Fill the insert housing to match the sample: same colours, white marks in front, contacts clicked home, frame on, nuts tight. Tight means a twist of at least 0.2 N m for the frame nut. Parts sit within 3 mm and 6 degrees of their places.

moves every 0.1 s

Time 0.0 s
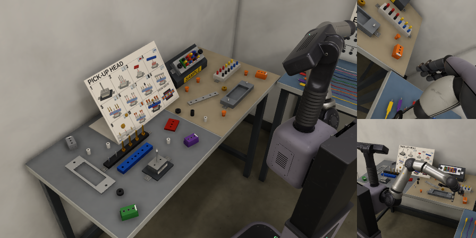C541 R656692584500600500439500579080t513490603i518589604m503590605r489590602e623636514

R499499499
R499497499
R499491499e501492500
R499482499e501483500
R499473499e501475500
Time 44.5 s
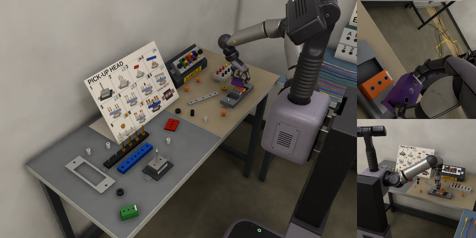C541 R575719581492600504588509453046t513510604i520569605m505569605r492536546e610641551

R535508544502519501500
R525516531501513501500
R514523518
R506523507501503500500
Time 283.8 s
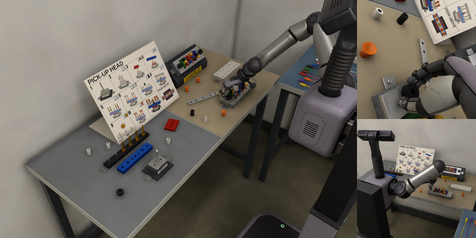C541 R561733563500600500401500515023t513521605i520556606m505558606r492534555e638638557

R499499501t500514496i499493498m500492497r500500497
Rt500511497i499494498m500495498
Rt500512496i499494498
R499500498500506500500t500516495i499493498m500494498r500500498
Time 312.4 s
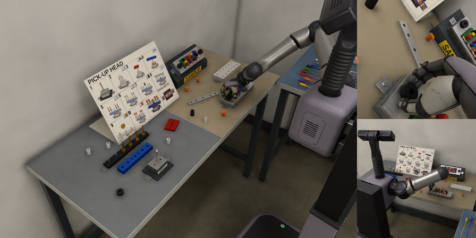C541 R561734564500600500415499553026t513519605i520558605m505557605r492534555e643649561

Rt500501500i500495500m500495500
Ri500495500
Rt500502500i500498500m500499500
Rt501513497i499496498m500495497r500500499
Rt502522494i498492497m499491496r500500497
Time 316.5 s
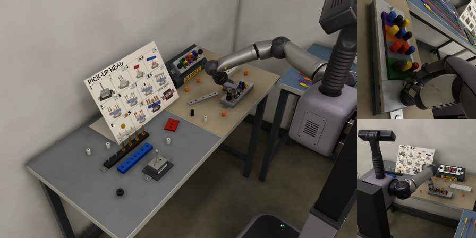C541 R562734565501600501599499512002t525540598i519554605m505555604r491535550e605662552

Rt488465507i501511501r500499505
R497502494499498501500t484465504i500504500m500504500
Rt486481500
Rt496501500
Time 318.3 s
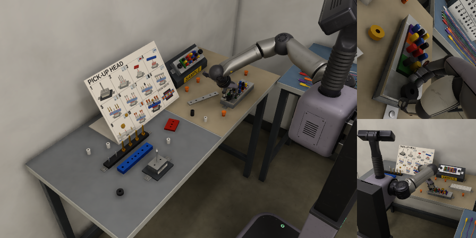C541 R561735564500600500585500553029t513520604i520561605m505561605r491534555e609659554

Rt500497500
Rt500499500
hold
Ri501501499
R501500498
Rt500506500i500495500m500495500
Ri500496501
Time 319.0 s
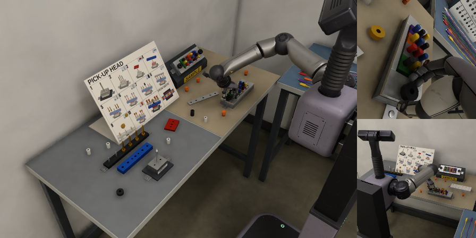C541 R561735564500600500584500554034t512516605i520562605m505563605r491534556e609659554

Rm500494500
Rt500505500i500494500m500494500
Rt500500499i500493500m500494500
Rt500499500i500493500m500494500
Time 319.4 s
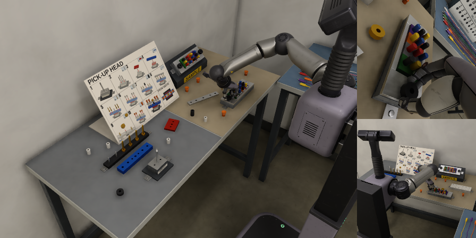C541 R561735564500600500584500554022t513521605i520555606m505555606r491534556e609659554

Rt500506499i499497499m500497499
Rt501517496i499494497m500494497r500500498
Rt503526492i498490496m500491495
Rt503527490i498488496m500489495r500500497
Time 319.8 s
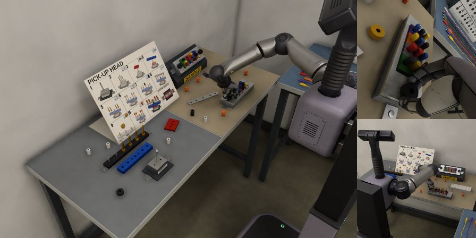C541 R561735564500600500584500554019t512522605i520554605m505554606r491534555e609659554

R501499499500507500500i498486495m499488494
R501499499500519500500r500500498
R501499499500531500500r500500498
R501499499500539500500m500489495r500500498
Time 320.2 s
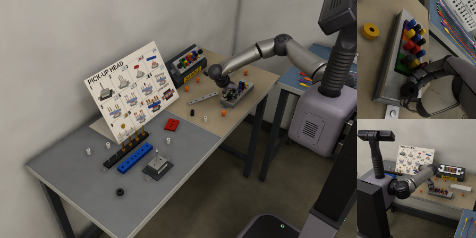C541 R561735564500600500591500541017t511523604i521554605m504553604r491534552e608661553

R501499499500535500500
R501499499500523500500t508525491r500500498
hold
Rt512525490i497489496r500501498
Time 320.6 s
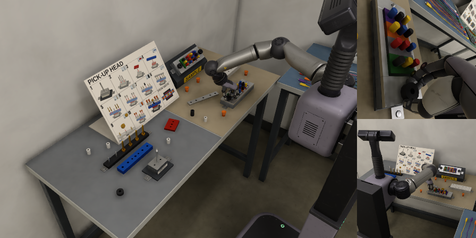C541 R561735564500600499599500512016t506524604i521552605m504553605r491534550e606663553

hold
hold
R500499498501515500500t513526490r500501498
R500499498501527500500e495503497
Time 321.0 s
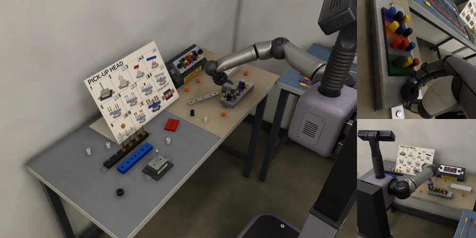C541 R561735564500600500600500509016t506524604i520552605m505553605r491535548e606664552

R500499498500527500500t515526490r500501499
R500499499500518500500
hold
Rt517525490i496486495m500490496
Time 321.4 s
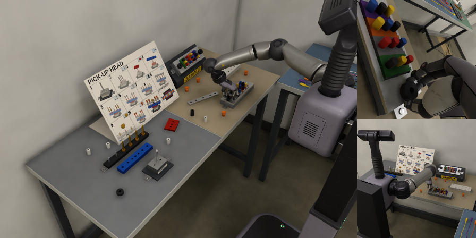C541 R561735563500600500599500486015t506525603i521553605m504552604r491536547e605664552

hold
hold
Rt510513497i498492498m500495498
Rt498500500i502499500m500502501
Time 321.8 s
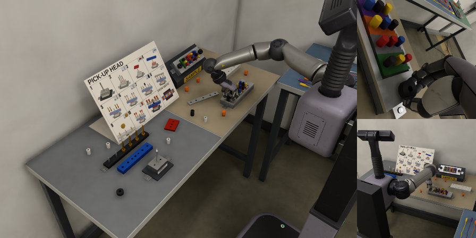C541 R561735562500600500599500485014t508525604i519555606m504549604r491536547e604665552

Rt497498500i501500500m500504501
R501498503t498497499i501502499m500505500
Rt500496500i501503499m500505500
Rt503492500i501507499m500509500r500499502
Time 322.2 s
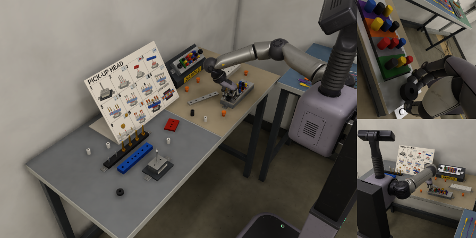C541 R561735563500600500599500484022t504521603i521557605m504555604r491536547e605664552

Rt507490501i500508500m501512500r500498505
Rt506494501m501509501r500498506
Rt505498501i499503501m501504501r500499505
Ri499501500r500500504
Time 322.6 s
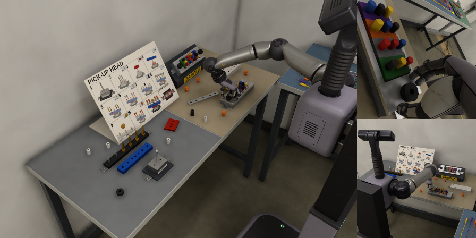C541 R562735564500600500599500484039t510513604i521564605m505565605r491534552e605664552

hold
hold
R498486498
R495474498500499500500t501499500i500501500e497483496
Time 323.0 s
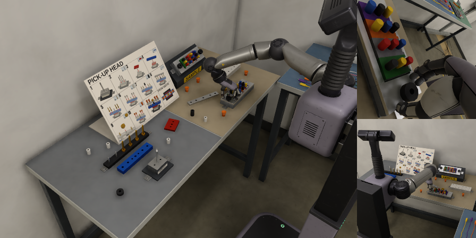C541 R561734564500600500599500484038t512514605i520564605m505565606r491534555e605664552

R490470497500493500500e492481493
R486476496500487500500m500501500e488480488
R482484495500481500500e484486486
R480491494500478500500e483490485
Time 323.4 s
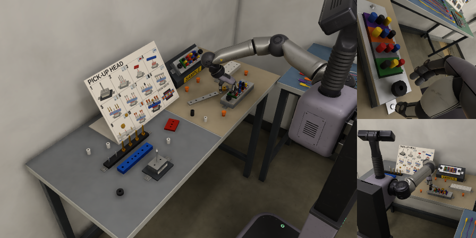C541 R558726563500600500600500495040t513513605i520565605m505566606r491534555e602658549

R478495494500476500500
R476497494500475500500
R475498494501475500500
R475499494501475500500
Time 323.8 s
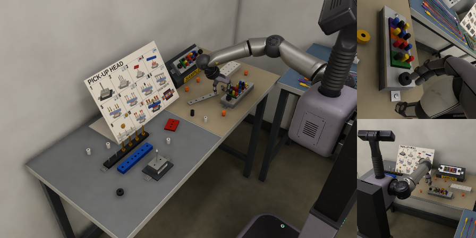C541 R550725561500600499598500522040t513513605i520565605m505566606r491534555e596657544

R475499494501475500500
R475499494500476500500
R476499494500476500500
R478500494500478500500
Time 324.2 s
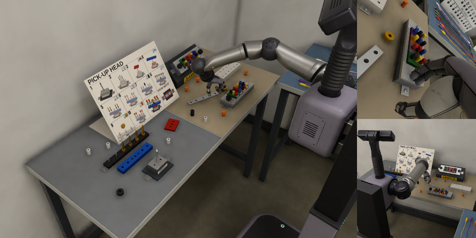C541 R543725560500600500590500544040t513513605i520565605m505566606r491534555e592657539

R484499496500485500500
hold
R497499498500497501500
hold
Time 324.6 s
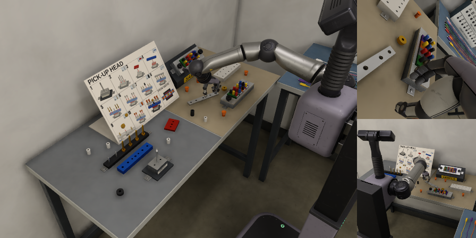C541 R538725559501600500581500558040t513513605i520565605m505566606r491534555e590658537

hold
hold
hold
B501502503
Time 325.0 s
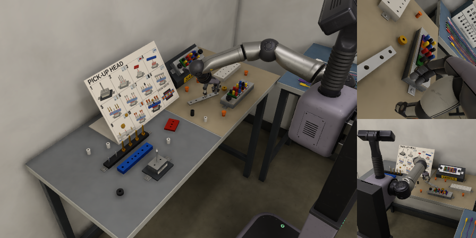C541 R538725559500600500581500559040t513513605i520565605m505566606r491534555e590657537

B503507511
B505515524
R498500498 B508523537
B511530548
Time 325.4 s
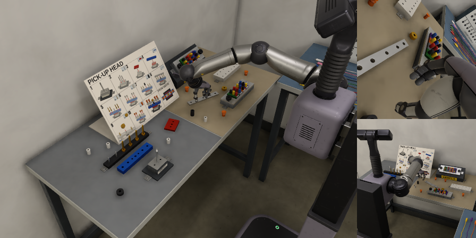C541 R523725547500600500576501565040t513513605i520565605m505566606r491534555e579657532

B513537558
B514542566
B514546573
B515548577
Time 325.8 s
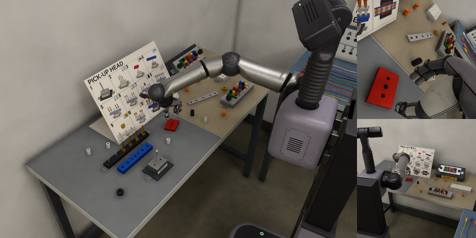C541 R490725514500600499561500579040t513513605i520565605m505566606r491534555e550658511

B515549578
B515548577
B515547575
B514544570
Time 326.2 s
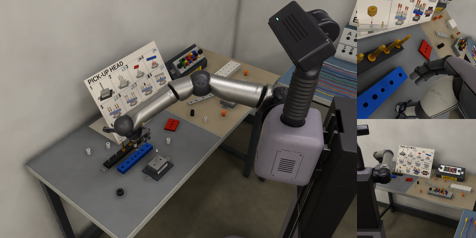C541 R462725469500600500542500591040t513513605i520565605m505566606r491534555e521657480

B513539562
B511533553
B509526543
R502499502500500500500 B507519531
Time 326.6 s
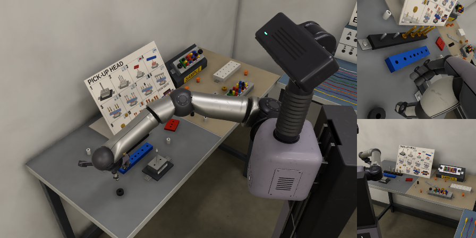C541 R450725439500600500529500596040t513513605i520565605m505566606r491534555e505657454

B505511518
R501499502
hold
hold
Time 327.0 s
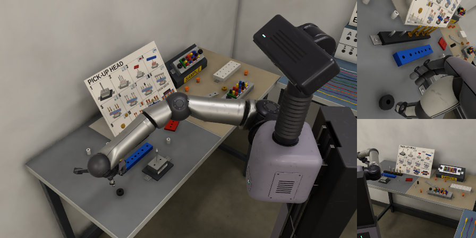C541 R448725433500600500526500596040t513513605i520565605m505566606r491534555e502657449

hold
hold
R501513497
R503526496
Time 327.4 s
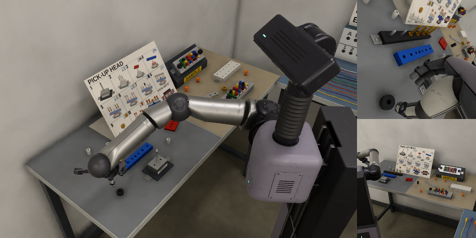C541 R448727433500600500526500596040t513513605i520565605m505566606r491534555e502658449

R504536495
R504537494
R503534495
R502528497
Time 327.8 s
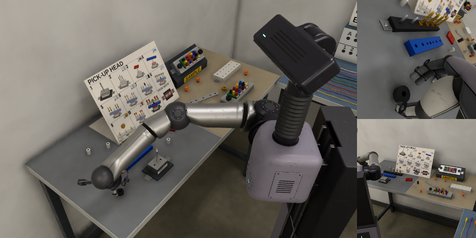C541 R449738431501600500527500596040t513513605i520565605m505566606r491534555e501665446

R501518499
hold
hold
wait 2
Rt500506500i500495500m500494500
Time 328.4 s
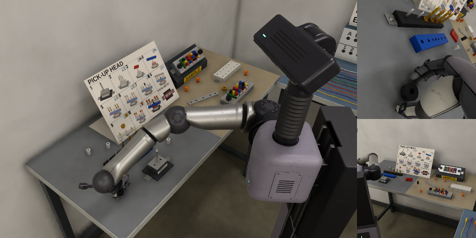C541 R449742431500600500526500596040t513513605i520565605m505566606r491534555e501668445

hold
hold
Rt500505500i500496501m500494500
Rt500504500i500496501m500494500
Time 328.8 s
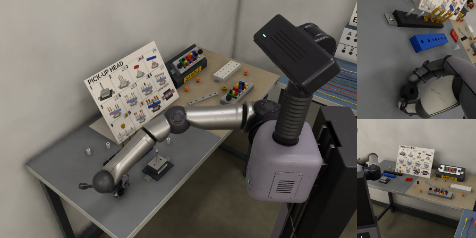C541 R449742431500600500526500596028t513519605i520560605m505559606r491534555e501668445

Rt500504500i500495500m500494500
Rt500505500i500493500m500494500
Rt499500500i500493500m500499500
Rt500502499i500498499m500498499
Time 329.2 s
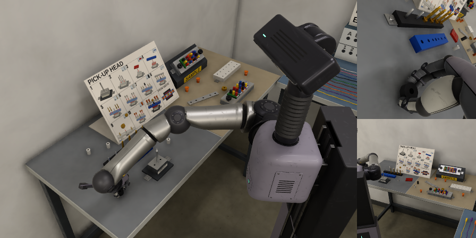C541 R449742431500600500526500596021t513521605i520555606m505555606r491534555e501668445

Rt501511497i499496498m500495497r500500499
Rt502520494i498494497m500492496r500500497
Rt502518495m500493497
R501491499i499493498
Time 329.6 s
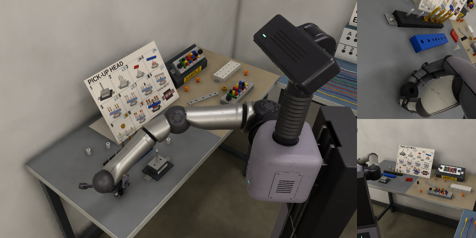C541 R449742431500600500526500596019t513523604i520555605m505554605r491534553e501668445

R501476499i499492498r500500498
R502461500m500492497r500500498
R504451503r500500498
R506452505500496500500t501517495i499491497r500500498
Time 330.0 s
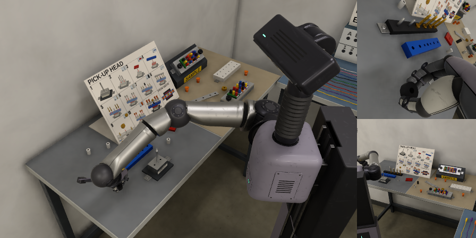C541 R449733431500600500526500596019t513522604i520554605m505554605r491534551e501662448

R509459507500489500500r500501498
R511468509500481500500t502519494m499491497r500501498
R513473512500477500500t502521493i498490497m499490496r500501498
R514476513500475500500t502522493
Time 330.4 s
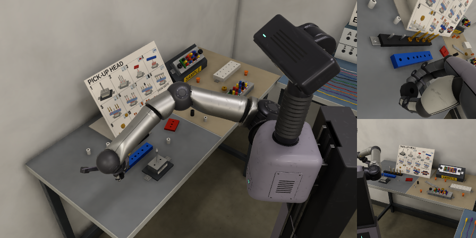C541 R452721434500600500510500599018t513523604i520554605m505553605r491535548e504650456

R515477514500475500500r500501499
R516478515500475500500r500501499
R516478515500475500500
R516478515500475499500
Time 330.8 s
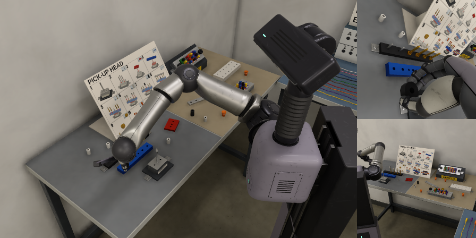C541 R456714439500600500483500598018t513523604i520554605m504553605r491536547e509641466

R516478515500475499500
R516478514500476500500
R516479513500477500500
R513483510500481500500
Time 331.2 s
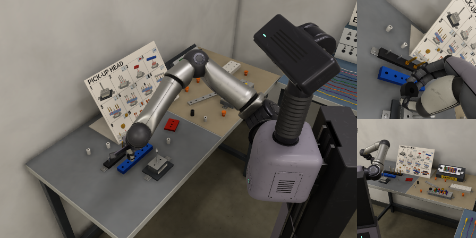C541 R461707444500600500457500590018t513523604i520554605m504553605r491536547e517635477

R508489506
R504495502
hold
hold
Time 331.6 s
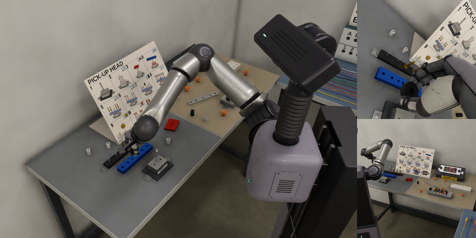C541 R463705446500600500448500585018t513523604i520554605m504553605r491536547e520633481

hold
B500498498
B499492490
B497484479
